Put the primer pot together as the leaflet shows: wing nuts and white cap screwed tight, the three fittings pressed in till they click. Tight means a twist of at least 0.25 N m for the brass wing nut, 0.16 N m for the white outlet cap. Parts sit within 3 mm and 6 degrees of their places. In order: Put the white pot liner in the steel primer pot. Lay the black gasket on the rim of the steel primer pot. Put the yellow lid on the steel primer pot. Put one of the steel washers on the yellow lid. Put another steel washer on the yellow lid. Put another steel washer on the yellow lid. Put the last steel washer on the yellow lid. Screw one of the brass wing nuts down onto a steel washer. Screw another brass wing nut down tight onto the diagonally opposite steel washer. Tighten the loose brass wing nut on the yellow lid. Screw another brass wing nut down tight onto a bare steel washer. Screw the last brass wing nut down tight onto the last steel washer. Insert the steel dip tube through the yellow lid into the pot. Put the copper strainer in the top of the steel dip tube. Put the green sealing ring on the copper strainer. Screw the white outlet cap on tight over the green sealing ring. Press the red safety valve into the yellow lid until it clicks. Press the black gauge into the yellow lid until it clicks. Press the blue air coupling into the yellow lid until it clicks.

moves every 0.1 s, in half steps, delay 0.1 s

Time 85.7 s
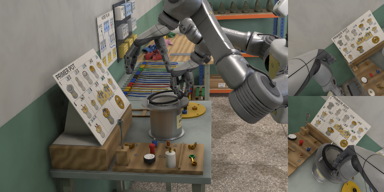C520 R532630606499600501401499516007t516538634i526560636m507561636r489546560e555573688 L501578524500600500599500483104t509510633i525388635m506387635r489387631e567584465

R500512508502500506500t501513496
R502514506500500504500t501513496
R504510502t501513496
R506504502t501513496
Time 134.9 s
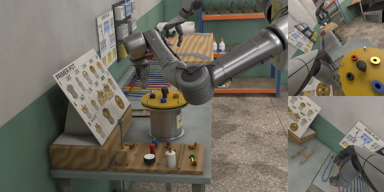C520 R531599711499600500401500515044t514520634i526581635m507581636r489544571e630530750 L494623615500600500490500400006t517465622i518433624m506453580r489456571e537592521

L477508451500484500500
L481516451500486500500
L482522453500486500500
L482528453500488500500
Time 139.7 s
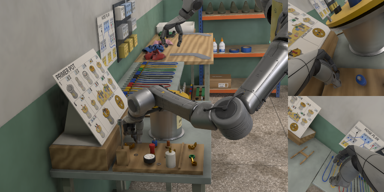C520 R531599711500600500401500515044t514520634i526581635m507581636r489544571e630530750 L483665576500600499543499410000t518461622i519437624m507452571r489455563e560612498

L524422507m500501502r500500502
L530418510i501504498
L533418512
L533426514i501505498
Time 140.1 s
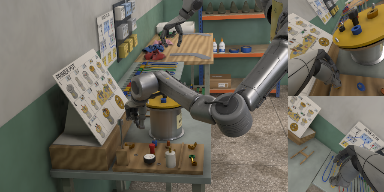C520 R531599711500600500401500515044t514520634i526581635m507581636r489544571e630530750 L487649578500600499543500410000t518461622i519437624m507453572r489455564e559607494

L533436516t501495499m500499499r500500499
L533444518t501495498i501506497r500500498
L535450520m500499498r500499498
L539454524
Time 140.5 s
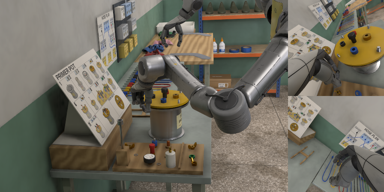C520 R531599711500600500401500515044t514520634i526581635m507581636r489544571e630530750 L494635582499600499543500410000t518461623i519437624m507452572r489455564e557604492

L541456526
L544458530
L546464533
L546468537
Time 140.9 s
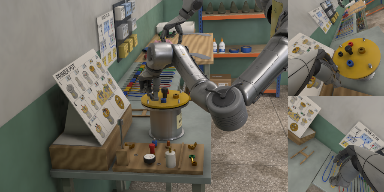C520 R531599711500600500401500515044t514520634i526581635m507581636r489544571e630530750 L503626588500600499543500410000t518461622i519437624m507452570r489454563e555602493

L544472538
L544478540
L544484540
L544488544
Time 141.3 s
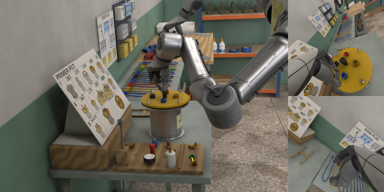C520 R531599711500600500401500515044t514520634i526581635m507581636r489544571e630530750 L512620596500600499543499410000t518461622i519437624m507452570r489454563e552602498

L542492546
L541498550
L543502552e493524554
L541508554e495526556
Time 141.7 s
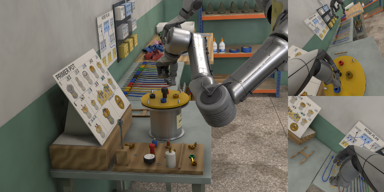C520 R531599711500600500401500515044t514520634i526581635m507581636r489544571e630530750 L521619607500600499543499410000t518461622i519437624m507452570r489454563e549605506

L539512550t501495499r500500499
L534514542t501497499i501504498m500500501r500501500
L526518531r500501502
L517520519i500504499m500501502
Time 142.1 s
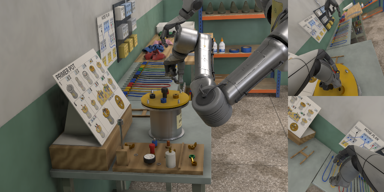C520 R531599711500600500401500515044t514520634i526581635m507581636r489544571e630530750 L528621618500600499543499410000t518461623i519438624m507452570r489454562e549610517

L511520511502500500500m500501502
L506512502
hold
hold
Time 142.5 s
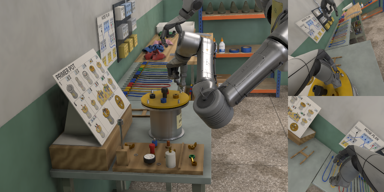C520 R531599711500600500401500515044t514520634i526581635m507581636r489544571e630530750 L531625621500600500543500410000t518461622i519438624m507453572r489455564e550613519

L504502500
L506508500
L504510498500498500500
L502508498
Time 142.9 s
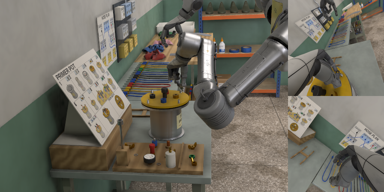C520 R531599711500600500401500515044t514520634i526581635m507581636r489544571e630530750 L531626622500600500543500410000t518461622i519438624m507453573r489455564e551613520

L502508498
L502508498
L502510498
L502510498
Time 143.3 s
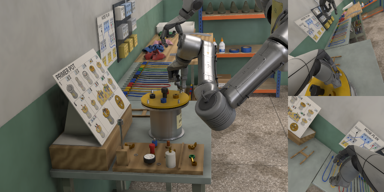C520 R531599711500600500401500515044t514520634i526581635m507581636r489544571e630530750 L531628622500600500544500410000t518461622i519438624m507453573r489455564e552614519

L502510498
L502510498
L502512498
L502512498
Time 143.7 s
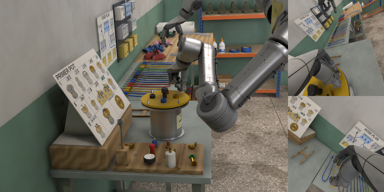C520 R531599711499600500401499515044t514520634i526581635m507581636r489544571e630530750 L531631622500600500544500410000t518461622i519438624m507453573r489455564e553616519

hold
hold
hold
Lt500498500i500502499
Lt500500499i500501500
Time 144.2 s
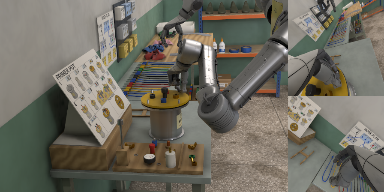C520 R531599711500600500401500515044t514520634i526581635m507581636r489544571e630530750 L531632622500600500544500410000t518461622i519438624m507453573r489455564e554616519

Lt500501500i500499500
hold
Lt500502500i500498500
Lt500503500i500497500m500500501r500500501
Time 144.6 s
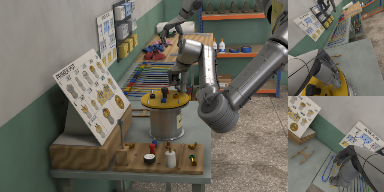C520 R531599711500600500401500515044t514520634i526581635m507581636r489544571e630530750 L531632622500600500544500410000t518462622i519437624m507453573r489455564e554616519

Lt499505500i499495500m500501503r500501504
Lt499503500i499496499m500500505r500501505
Lm500500505r500501505
Lm500500502
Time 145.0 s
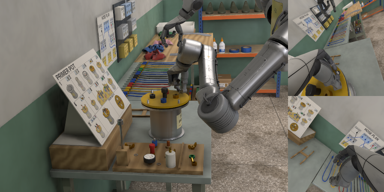C520 R531599711500600500401500515044t514520634i526581635m507581636r489544571e630530750 L531632622500600500544500410007t517466622i518433624m507454576r489456568e554616519

L502492496m500500502
L502476496m500499502r500500501
L500464494t500499500i500501500
L497462490t500496499i500504499m500499500r500500499
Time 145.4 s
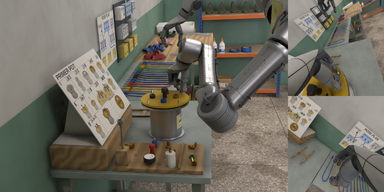C520 R531599711500600500401500515044t514520634i526581635m507581636r489544571e630530750 L531630622500600500544500410007t517466622i518432624m507453579r489456571e553616519

L493466484t500499500i500501500m500500501r500500501
L489472475t500498499i500502499r500501500
L486478467t500501500i500500501r500500501
L482482461
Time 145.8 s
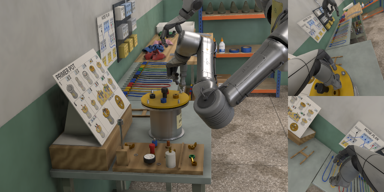C520 R531599711500600500401500515044t514520634i526581635m507581636r489544571e630530750 L530623619500600500544500410005t517464622i518433623m507453580r489457571e550612517

L479484451
L473486442
L471490436500496500500
L471496434500494500500
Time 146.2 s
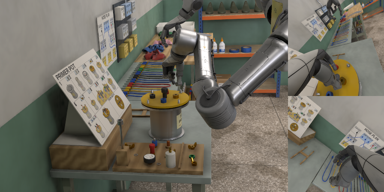C520 R531599711499600500401500515044t514520634i526581635m507581636r489544571e630530750 L525620609500600500544500410005t517465622i518433624m507453580r489456572e551608508

L471500436500492500500
L471504438500492500500
L475508445500492500500
L477512451500492500500
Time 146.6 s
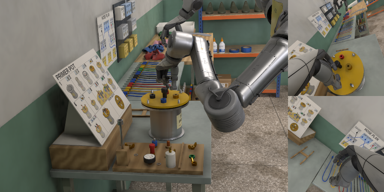C520 R531599711499600500401499515044t514520634i526581635m507581636r489544571e630530750 L518620596500600500549500413005t517465622i518433624m507453580r489456572e555605497

L474518455500494502500
L472524456500494502500
L467532452500494500500
L459542448500494500500
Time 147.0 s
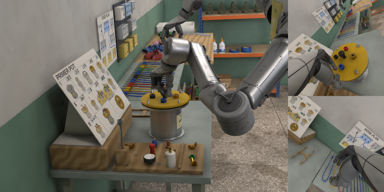C520 R531599711499600500401499515044t514520634i526581635m507581636r489544571e630530750 L512624586500600500553500415005t517465622i518433624m507453580r489456572e560605489

L453552445
L447562443500496500500
L443566441
L443570441500496502500
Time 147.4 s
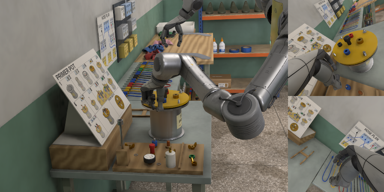C520 R531599711499600500401499515044t514520634i526581635m507581636r489544571e630530750 L502635575500600500556500417005t517465622i518433624m507453580r489456572e565605484

L443574443
L443576445500496502500
L449572451
L460562462
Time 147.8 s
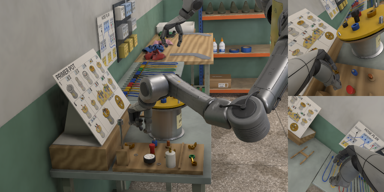C520 R531599711499600500401499515044t514520634i526581635m507581636r489544571e630530750 L489651562501600500558500418005t517465622i518433624m507453580r489456572e568607483

L473550473500498502500
L485538485
L494524494
hold
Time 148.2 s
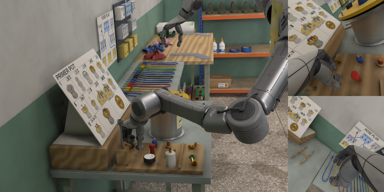C520 R531599711500600500401500515044t514520634i526581635m507581636r489544571e630530750 L482663556500600501558500419005t517465622i518433624m507453580r489456572e568609485

hold
hold
L502498498
L502500498
L502512498
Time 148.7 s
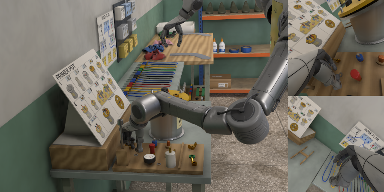C520 R531599711500600500401500515044t514520634i526581635m507581636r489544571e630530750 L482665556500600500559500419005t517465622i518433624m507453580r489456572e568610485

L502524500498500500500
L502526500
L502520500
L502510498
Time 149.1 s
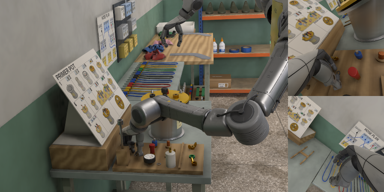C520 R531599711500600500401500515044t514520634i526581635m507581636r489544571e630530750 L482669556500600499559500419005t517465622i518433624m507453580r489456572e568611486

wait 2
Lt500499500i500502500
Lt500496500i500505500
hold
Lt501496500i501505500
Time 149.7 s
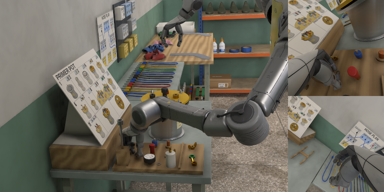C520 R531599711500600500401500515044t514520634i526581635m507581636r489544571e630530750 L482670556500600500559500419003t517464622i519435624m507453580r489456572e568612487

Lt501496500i501505500
Lt500499500i500501500
L504504498t500497499i500503498m500500498r500500498
Lt500496498i500504497m500500496r500500497
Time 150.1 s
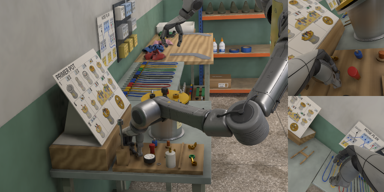C520 R531599711499600500401499515044t514520634i526581635m507581636r489544571e630530750 L482669556500600500559500419000t518461623i519438624m507453580r489456572e568612487

Lt501495498i501505498r500500497
Lm500500497r500500497
Lm500500497r500500497
Lm500500497r500500497
